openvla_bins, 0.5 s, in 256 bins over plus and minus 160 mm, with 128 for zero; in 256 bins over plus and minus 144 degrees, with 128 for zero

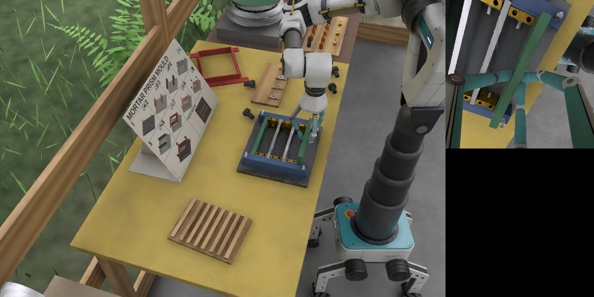R 283 -31 1469, 4 69 72, 91 27 -30, 6, tips 0 -18 199, 7 2 198, -2 3 198. Base. Camera 1166, -4 -67 -74

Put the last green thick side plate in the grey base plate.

126 130 129 128 129 129 49 128 128 128 128 128 128 128 128 128 128 128 128
